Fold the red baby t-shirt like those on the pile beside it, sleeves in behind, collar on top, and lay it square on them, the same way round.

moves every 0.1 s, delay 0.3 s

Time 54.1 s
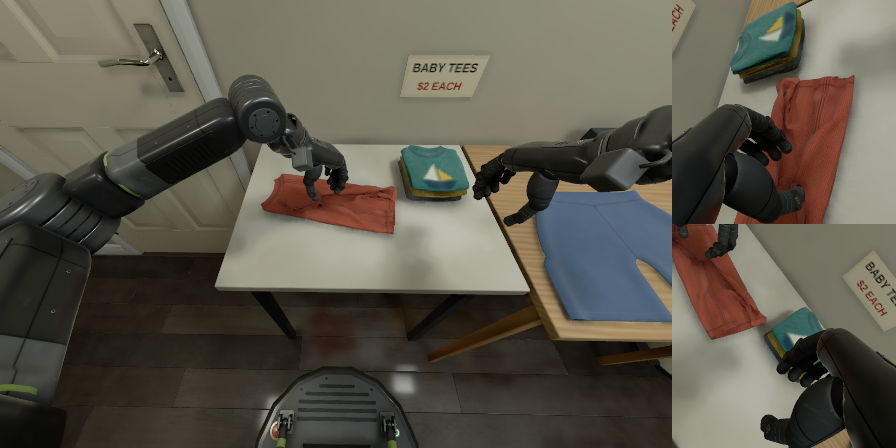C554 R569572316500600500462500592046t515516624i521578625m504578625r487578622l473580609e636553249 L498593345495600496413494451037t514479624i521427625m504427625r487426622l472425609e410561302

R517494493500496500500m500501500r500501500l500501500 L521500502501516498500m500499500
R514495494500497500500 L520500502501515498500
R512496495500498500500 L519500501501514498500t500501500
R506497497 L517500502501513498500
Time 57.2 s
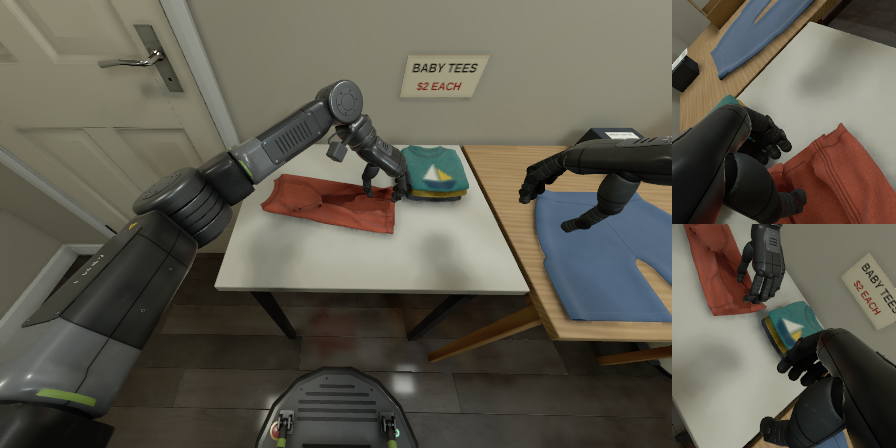C554 R583568311500600500452500588049t515515624i521579625m504579625r487579622l473582609e639548232 L530600350503600499403504522042t515481624i521425625m504425626r487424622l472423609e447565309

L499509499
L500511499
L500511499
L499509499e500502500
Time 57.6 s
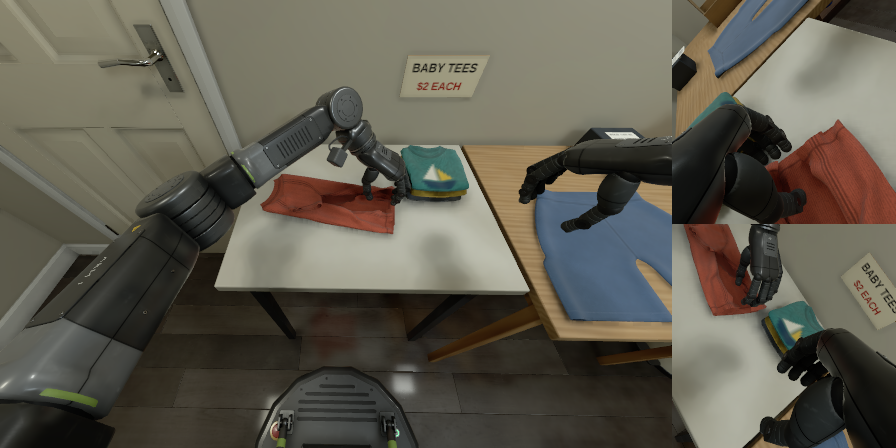C554 R583568311500600500452500588049t515515624i521579625m504579625r487579622l473582609e639548232 L530603350503600499403503522042t515481624i521425625m504425626r487424622l472423609e447567309

L499507499
L499505499
L500504499
L499503499t500499500m500501500r500502500l501502500
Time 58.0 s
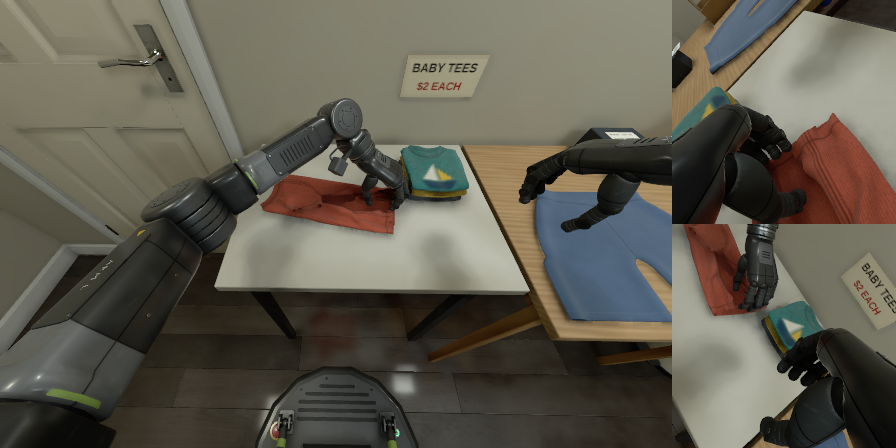C554 R583568311500600500452500588049t515515624i521579625m504579625r487579622l473582609e639548232 L530608349503600499403503522042t515481624i521425625m504425626r487424622l472423609e447569309

Lt500493499i500503499m500502499r500506500l501506500
L497501499t501485497i500507499m500504499
L496501499t502474493i500513497m500507498
L496501500t504466488i499518496m500510498r500503500l500502500
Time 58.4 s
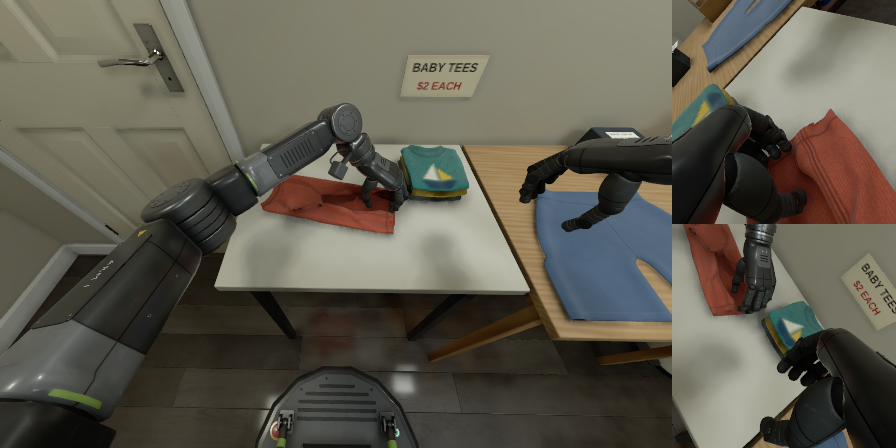C554 R583568311500600500452500588049t515515624i521579625m504579625r487579622l473582609e639548232 L530610350503600499403503522042t515482624i521425625m504425626r487425622l472423609e447570309

L497500500t503472488i499517495m500510497r500503500l500503500
L497499499t502485494i500511497m500508498r500505500l500505500
L497499499t500495499i500508498m500505499r500506500l500506500
L497499499t500500501i500506499m500502501r500506500l500505500
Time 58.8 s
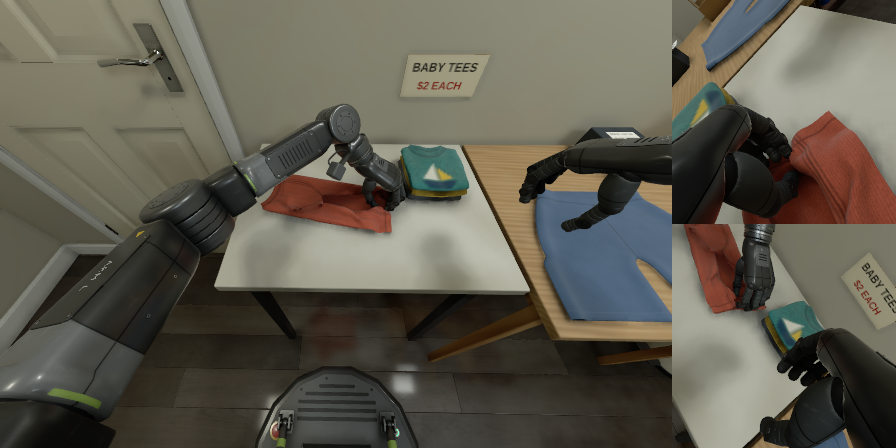C554 R583568311500600500452500588049t515515624i521579625m504579625r487579622l473582609e639548232 L529610350503600499403503522009t517458619i521437623m504432624r487431622l473429609e447570308

L496499500t499502502i500505499r500505500l500504500
L496499500t499503503i500505500m500501501r500504500l500504500
L497499500t499503503i500504500
L497499500t500500501i500505499m500502500r500502500
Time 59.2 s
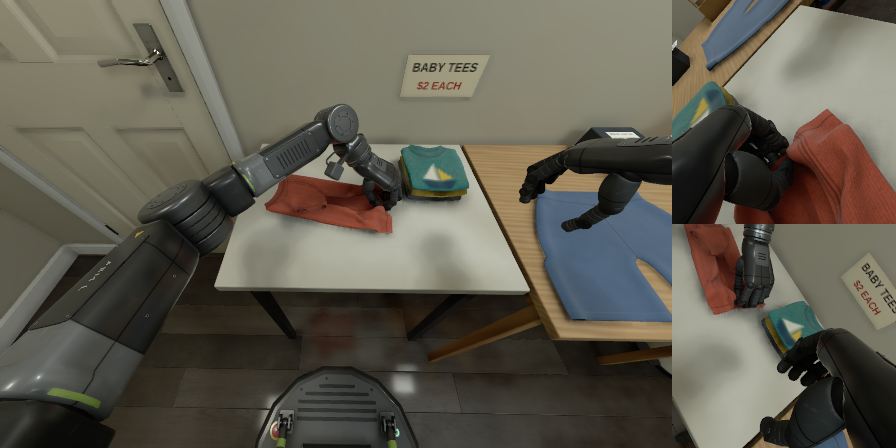C554 R583568311500600500452500588049t515515624i521579625m504579625r487579622l473582609e639548232 L528610350503600499403504522000t517452617i521439623m504439623r487437622l473435609e446570308

L496500500t501494498i500507498m500504500r500503500l500503500
L496500500t501492497i500508498
L497499499t501489495i499510497m500504499
L497499499t502485493i499512496m500505498r500502500l500502500
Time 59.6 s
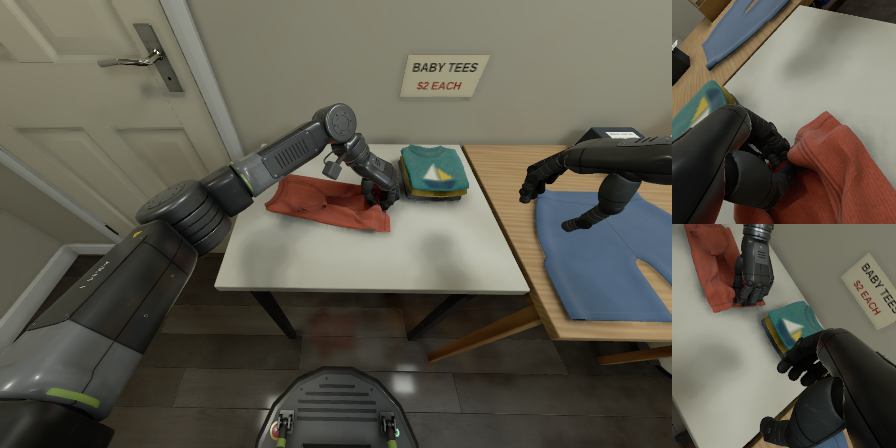C554 R583568311500600500452500588049t515515624i521579625m504579625r487579622l473582609e639548232 L527610350503600499403504522000t516455620i521441624m504440624r487441622l473439609e445570308

L497500500t502480490i499515494m500506498
L497500500t503481490
Lt502482491r500502500l500502500
L498500499t502485493i499514495
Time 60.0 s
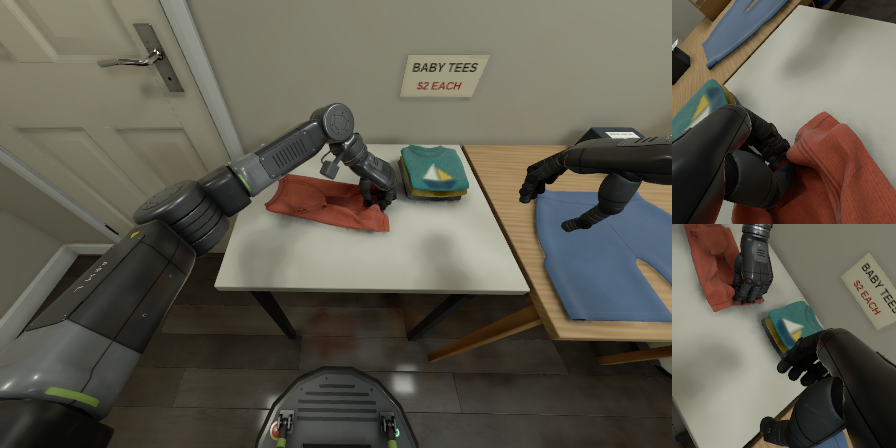C554 R583568311500600500452500588049t515515624i521579625m504579625r487579622l473582609e639548232 L526610350503600499403504522000t516454620i521442624m504443623r487443622l473441609e444570308

Lt502482491i499516494m501505498
Lt504475486i498520492m501508497r500501500l500501500
Lt504473484i498521491r500501500l500501500
Li499522491m500509497
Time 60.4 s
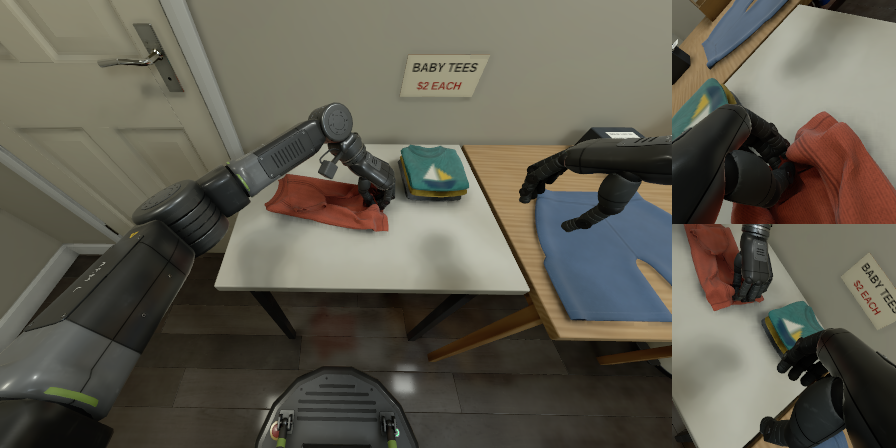C554 R583568311500600500452500588049t515515624i521579625m504579625r487579622l473582609e639548232 L526610350504600499403504522000t516453620i521441625m504444623r487445622l472444609e444570308

Lr500501500l500501500
Lt505473483i502523490m501509496r500501500l500501500
Lt503473484i496523490m501508496r500502500l500502500
Li495523490
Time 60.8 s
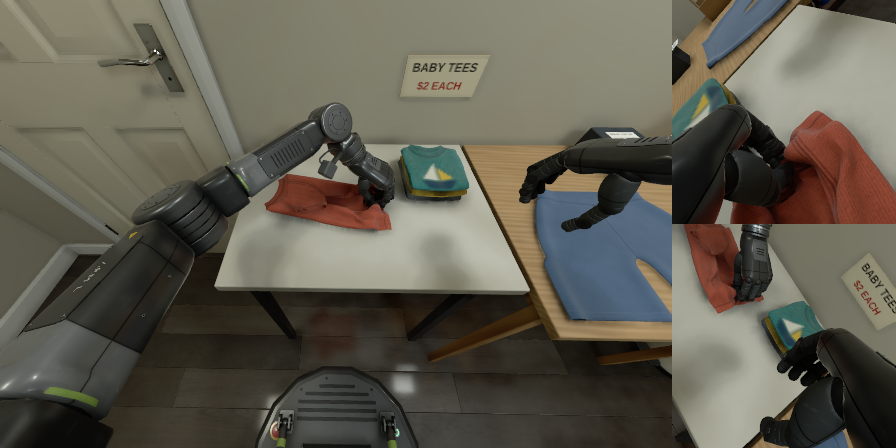C554 R583568311500600500452500588049t515515624i521579625m504579625r487579622l473582609e639548233 L526610350504600499403504522000t515453620i518441625m504445624r487446622l472445609e444570308

Lm500508496
Lm500509496r500501500l500501500
Lt503473483i495524489
hold
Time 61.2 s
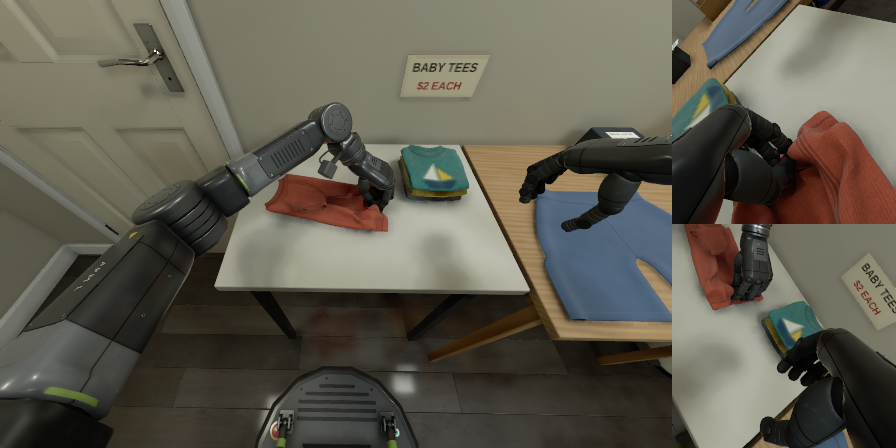C554 R583568311500600500452500588049t515515624i521579625m504579625r487579622l473582609e639548233 L526610350504600499402504522000t518451620i525442626m504446624r487449622l472447609e444570308

L499497500500501499500r500501500l500501500
L498493500
L497489499500500498500i498525489m502509496
L496486499
L495485499500500498500
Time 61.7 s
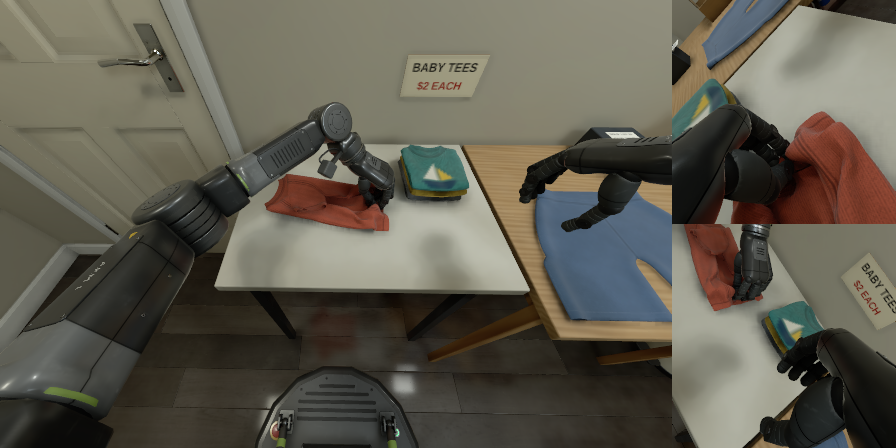C554 R583568311500600500452500588049t515515624i521579625m504579625r487579622l473582609e639548233 L525610351504600499403504522000t516451620i521441626m503447624r487449622l472447609e444570308

L494484500499500497500t504472483
L492485501499500496500
L490484501499500496500
L488484501499500497500
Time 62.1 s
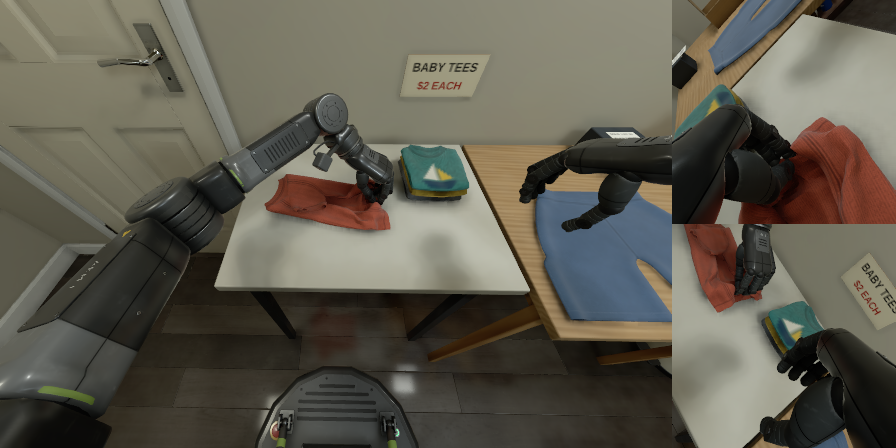C554 R583568311500600500452500588049t515515624i521579625m504579625r487579622l473582609e639548232 L524605350506600499403506523000t516451620i522442626m504447624r487450622l472448609e442569309

L486484501499500497500
L484486502500500496500
L483488503500500496500e486496499
L483490502499500496500
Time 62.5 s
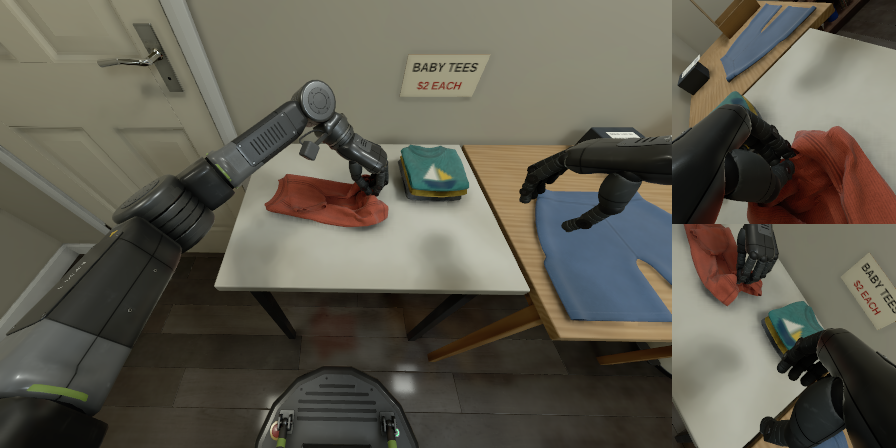C554 R583568311500600500452500588049t515515624i521579625m504579625r487579622l473582609e639548232 L521599351511599497403512522000t516451621i522441626m504447624r487450622l472448609e438568308

L483491503499500496500
L484494502499500496500
L484494502499500496500
L485495502499500497500
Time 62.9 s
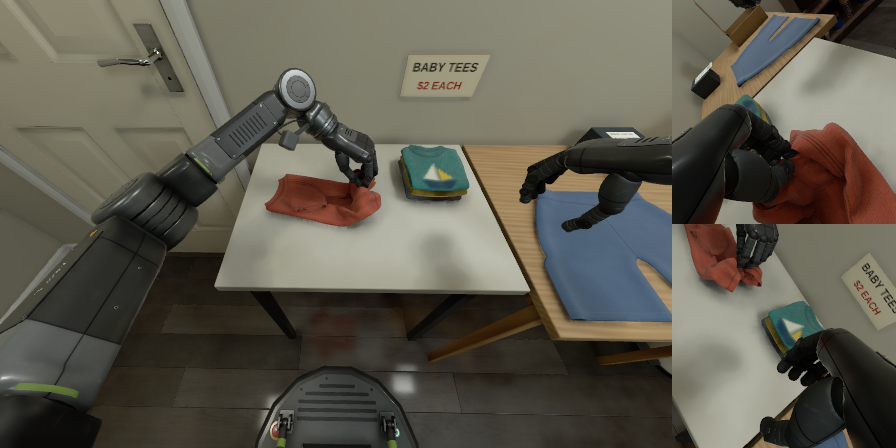C554 R583568311500600500452500588049t515515624i521579625m504579625r487579622l473582609e639548232 L514593353517598496404517522000t516451621i522441626m504447624r487450622l472448609e433567308

L486496502499500497500
L488497501499500497500
L490498501
L493498500500500499500
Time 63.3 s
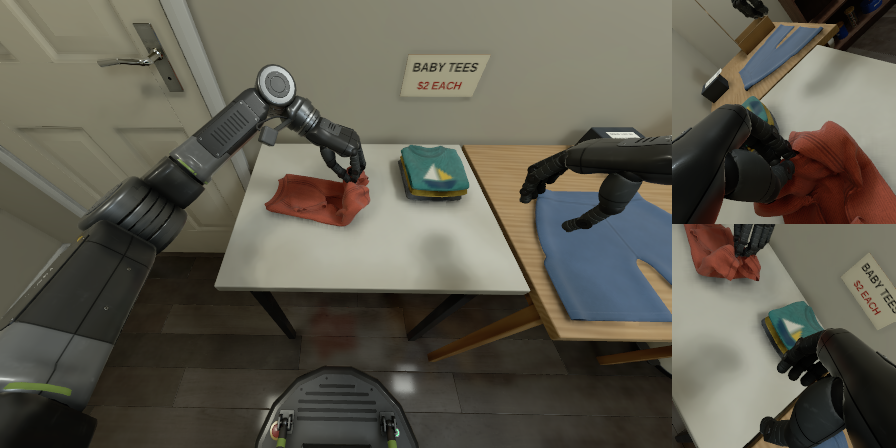C554 R583568311500600500452500588049t515515624i521579625m504579625r487579622l473582609e639548232 L508591354522597495405523522000t516451621i522441626m504447624r487450622l472448609e428568307

hold
hold
L500499499
hold
